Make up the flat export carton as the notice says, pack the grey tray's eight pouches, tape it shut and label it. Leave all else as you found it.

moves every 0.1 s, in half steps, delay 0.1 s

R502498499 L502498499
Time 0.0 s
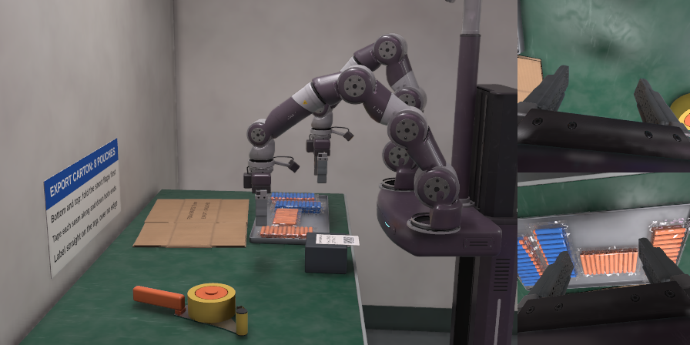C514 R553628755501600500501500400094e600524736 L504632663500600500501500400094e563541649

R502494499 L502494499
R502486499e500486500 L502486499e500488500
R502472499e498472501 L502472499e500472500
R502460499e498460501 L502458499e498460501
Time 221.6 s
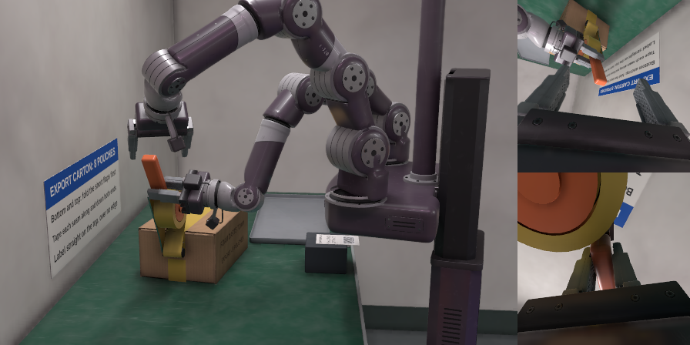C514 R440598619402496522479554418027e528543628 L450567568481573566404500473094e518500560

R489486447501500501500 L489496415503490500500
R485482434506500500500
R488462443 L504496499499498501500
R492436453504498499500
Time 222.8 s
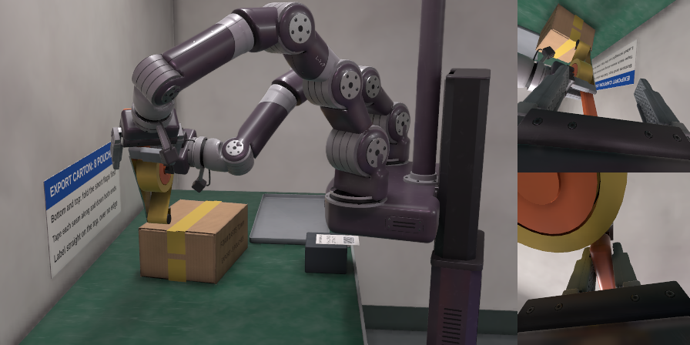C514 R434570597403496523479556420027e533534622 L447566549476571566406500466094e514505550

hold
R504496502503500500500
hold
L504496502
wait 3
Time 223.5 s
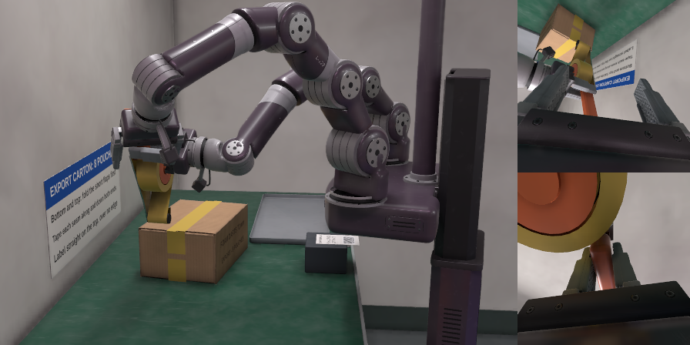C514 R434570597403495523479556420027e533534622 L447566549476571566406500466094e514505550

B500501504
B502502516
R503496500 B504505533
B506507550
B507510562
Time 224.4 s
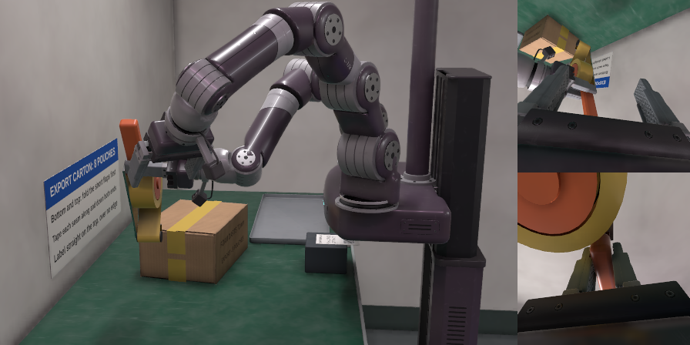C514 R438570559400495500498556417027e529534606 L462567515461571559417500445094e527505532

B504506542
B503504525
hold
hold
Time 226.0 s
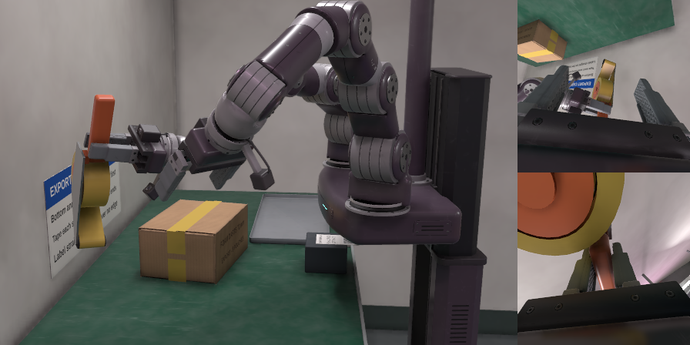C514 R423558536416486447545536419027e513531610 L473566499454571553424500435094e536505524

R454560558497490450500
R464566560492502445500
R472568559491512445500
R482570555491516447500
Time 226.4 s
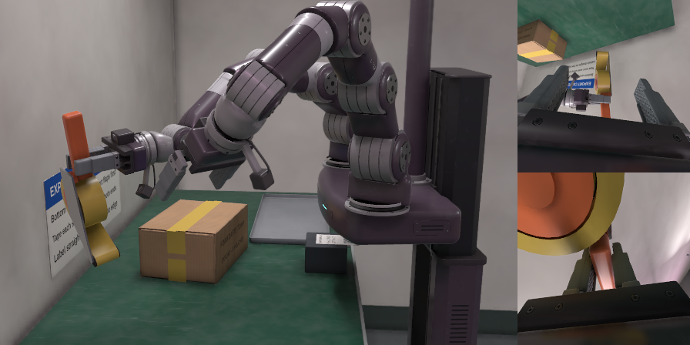C514 R414571546421512439562512422026e507529618 L473566499454571553424500435094e536505524

R491574551492518449500
R498580553494520448500
R506586556496522448500
R515590559498524447500
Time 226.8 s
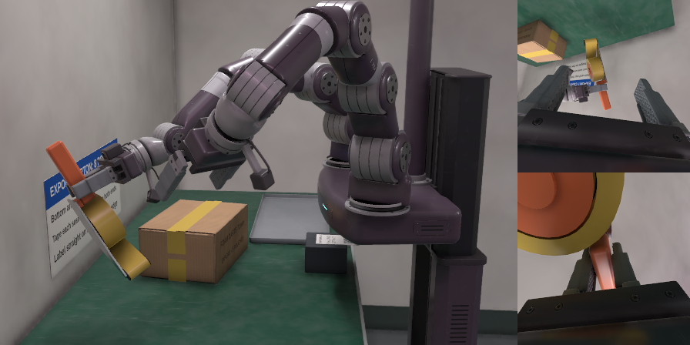C514 R411585555423535447553487416026e505529621 L473566499454571553424500435094e536505523

R522590560499526446500
R532588556502526447500
R539586558505526448500
R546584559508528451500
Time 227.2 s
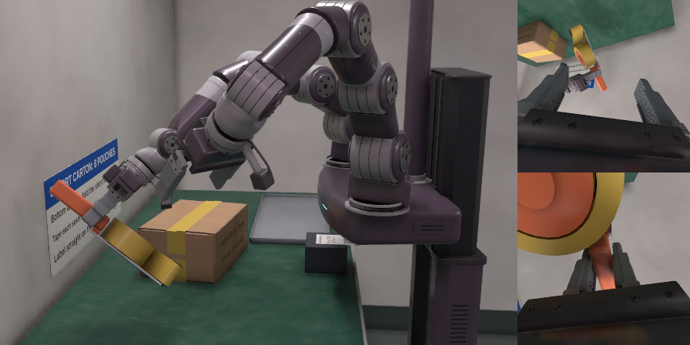C514 R415606568436566460525468409026e502531623 L473566499454571553424500435094e536505523

R549578556509528453500
R560576551509526453500
R567574548511524454500
R571570546514524455500
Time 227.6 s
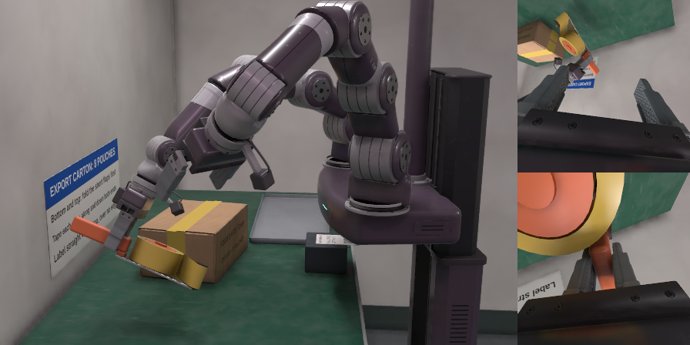C514 R425624579456586475495470405026e499533623 L473566499454571553424500435094e536505523

R574566543515524457500
R575562540514524460500
R576558538514522460500
R575552536514520462500
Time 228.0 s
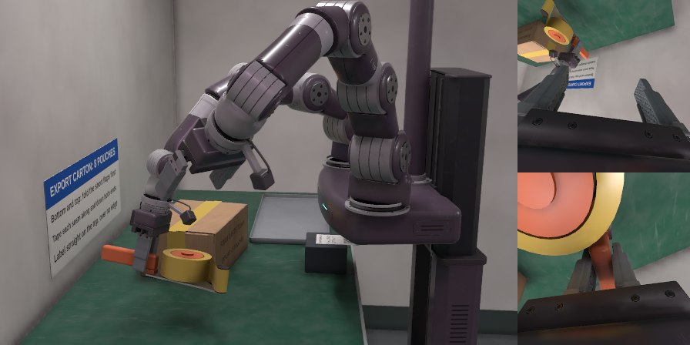C514 R440638588480597489471484406026e498538622 L473566499454571553424500435094e536505523

R569544532514516466500
R548528521508510477500
hold
hold
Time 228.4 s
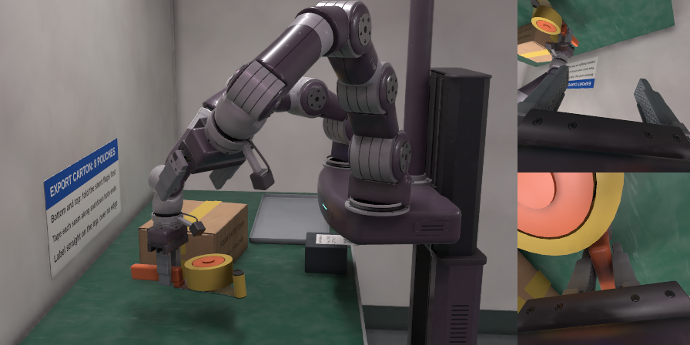C514 R453648594502600499458500409026e496543621 L473566499454571553424500435094e536505523

hold
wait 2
R503494503498500496500
hold
R503496503
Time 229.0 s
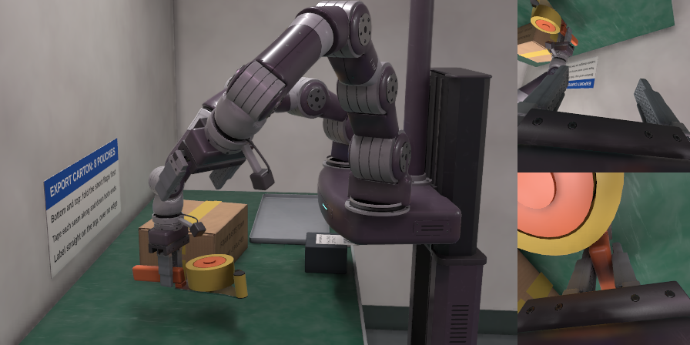C514 R453648594503600499458500409026e496544621 L473566499454571553424500435094e536505523

hold
hold
R501520502502500506500
R497544503505500513500
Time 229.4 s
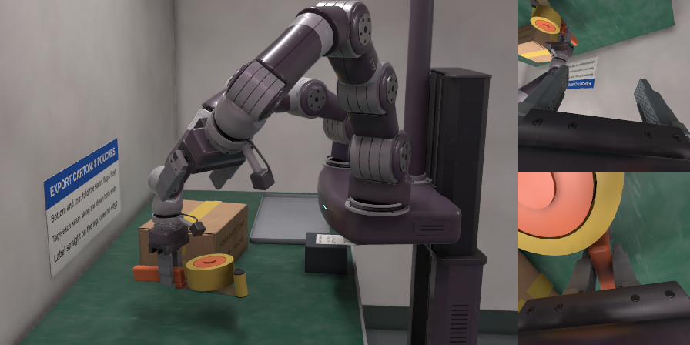C514 R453648594502600499458500409026e496544621 L473566499454571553424500435094e536505523

R499554503505500513500
R501544502504498509500
R501532502502500506500
R503522503
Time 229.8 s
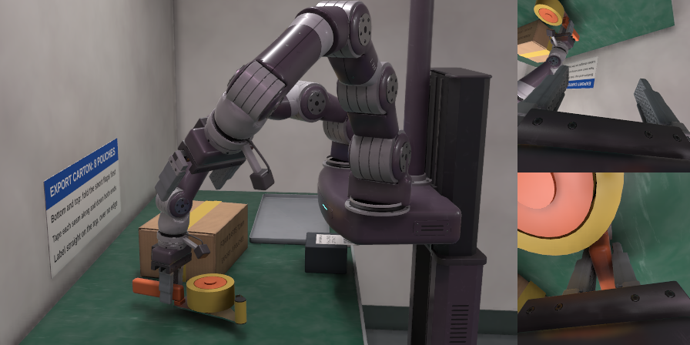C514 R452659594493600503458500409026e496550618 L473566499454571553424500435094e536505523

R505516502
R503514503
R503506501
R503500501
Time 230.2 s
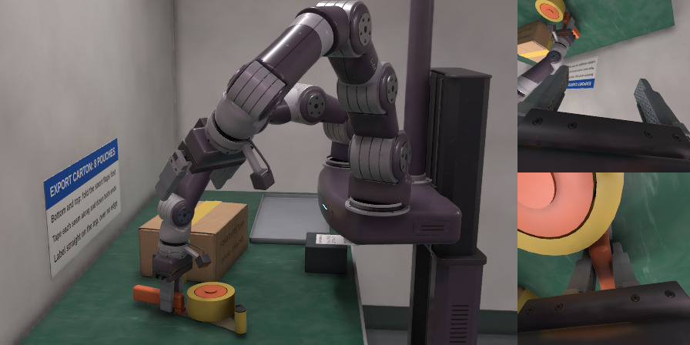C514 R452663595492600503458500409026e496554618 L473566499454571553424500435094e536505524

hold
hold
R503498503499500498504
hold
R503500503500500500517
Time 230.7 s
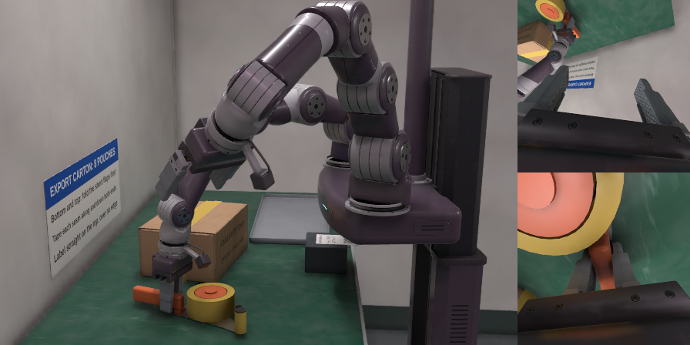C514 R452663594492600503458500409026e496554618 L473566499454571553424500435094e536505523

hold
hold
hold
R501498502500500500522
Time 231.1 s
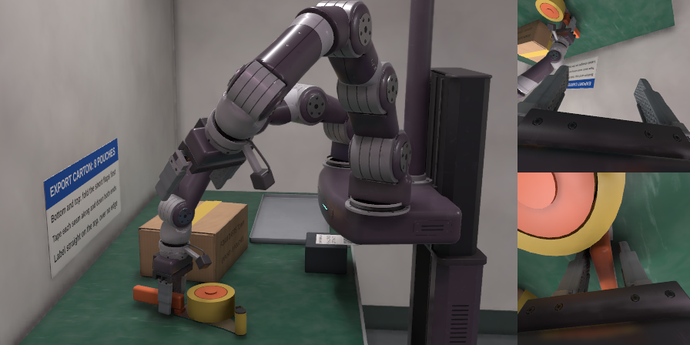C514 R452664595492600504458500409043e496554618 L473566499454571553424500435094e536505523

hold
R503498501
hold
R503482501
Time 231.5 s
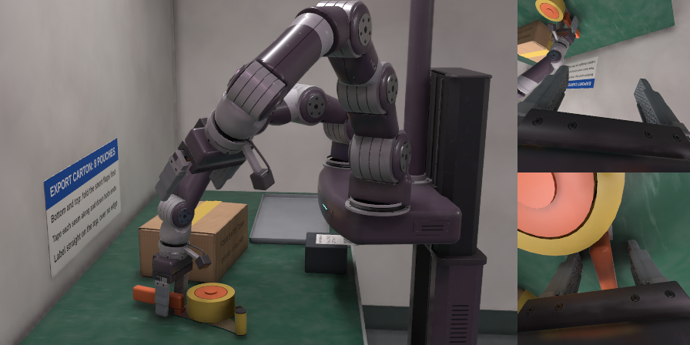C514 R452664595492600504458500409065e496554618 L473566499454571553424500435094e536505523

R503452501
R504424500
R506406500
R504394500
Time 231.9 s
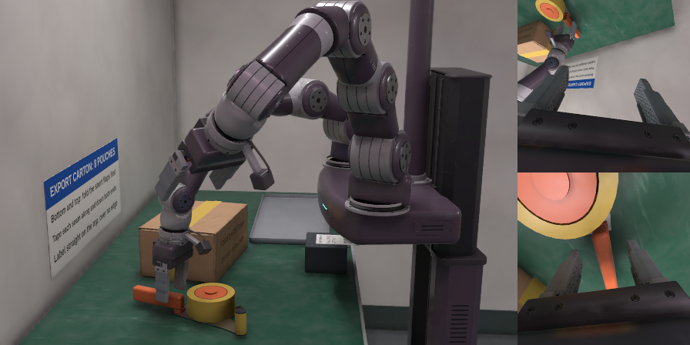C514 R453655594492600504458500409065e497547618 L473566499454571553424500435094e536505523

R504386500
R503408501
R503452501
hold
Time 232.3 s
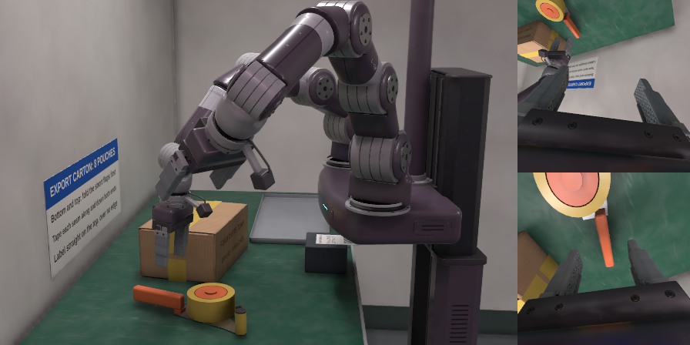C514 R453633594492600503458500409065e502532621 L474566499454571553424500435094e536505523

hold
hold
hold
R525478544499514507496
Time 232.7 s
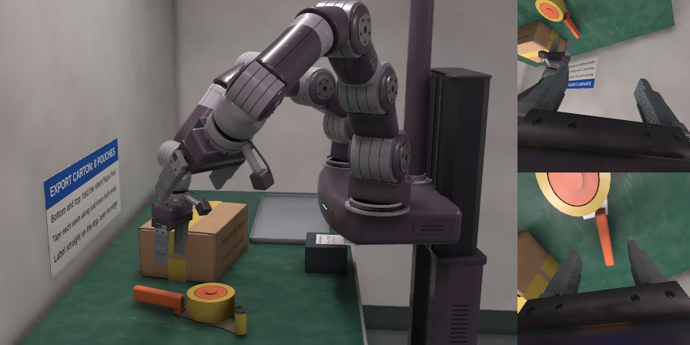C514 R453633594492600504458500409065e502531621 L473566499454571553424500435094e536505523

R547460587497528514493
R562450609495534515500
R563450612496532510497e547414561 Le499504498
R563460612495532509500
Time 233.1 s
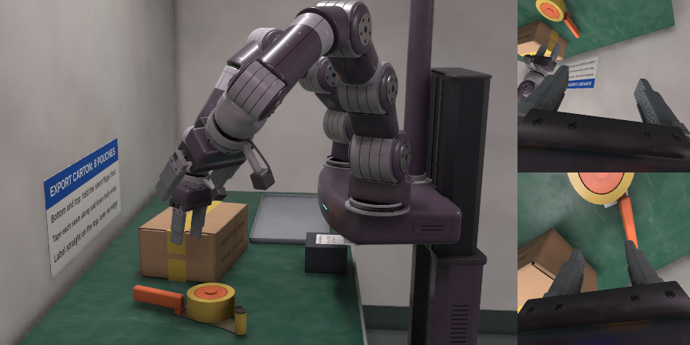C514 R462626611484599503442493419055e509518629 L474566499454571553424500435094e536505523

R563474612492532508497
R566490613489532505500
R569500614489532505493
R567506615487532505500
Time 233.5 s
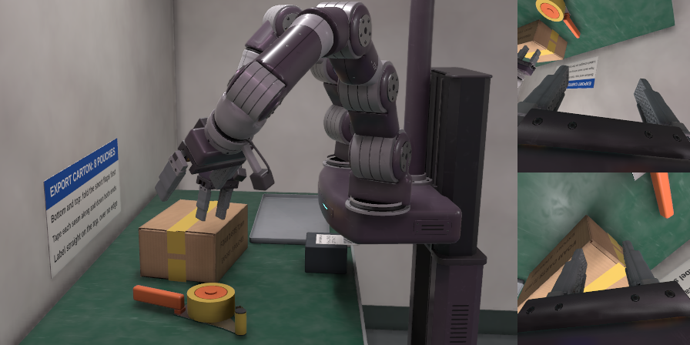C514 R473621630480598501428486432052e518505643 L473566499454571554424500435094e536506523

R565508616486534508500
R564508619486534512500
R564506619485536517500
R560506620486538523500
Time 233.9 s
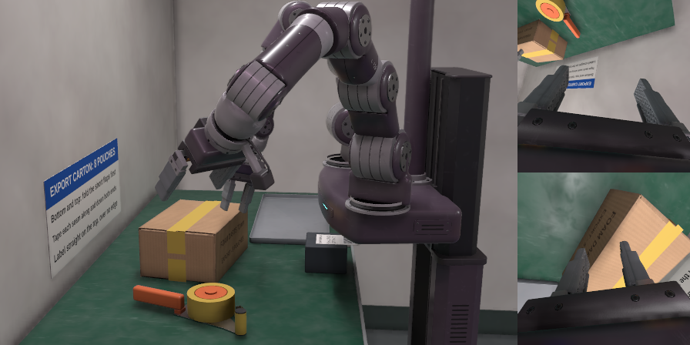C514 R488623656471596495415472455045e526502658 L473566499454571554424500435094e536506523

R557506623488540529500
R554506627488540535500
R554504625491540541500
R552504621491542547500
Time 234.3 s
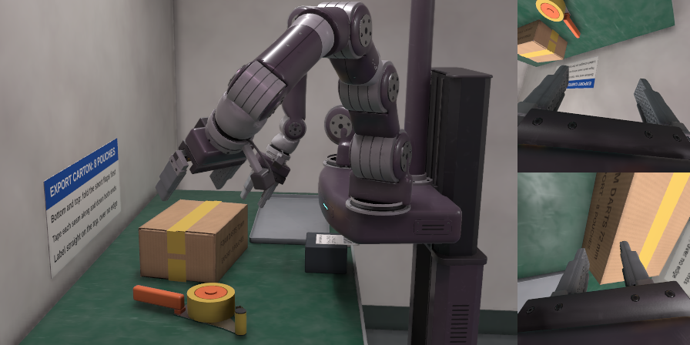C514 R499624680449586495415449483045e534505675 L474566499454571554424500435094e536506523

R549502618491542551500
R537500584494530539500
R519500540499516518500
hold
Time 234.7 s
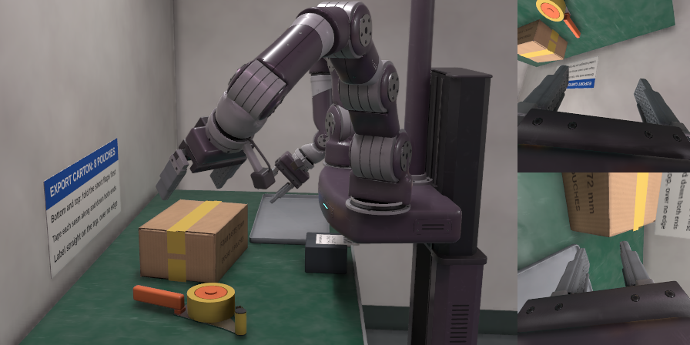C514 R507625699426567505433426505045e548516700 L474566500454571553424500435094e536506523

R500498500
hold
B497502500
B489507499
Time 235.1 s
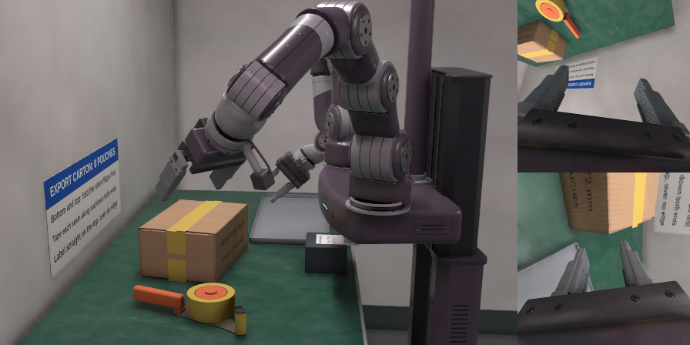C514 R507624700426567507433426506045e549517701 L474566499454571553424500435094e536506523

B479513498
R507496497501500502500 B469519498
B460525497
B453530496
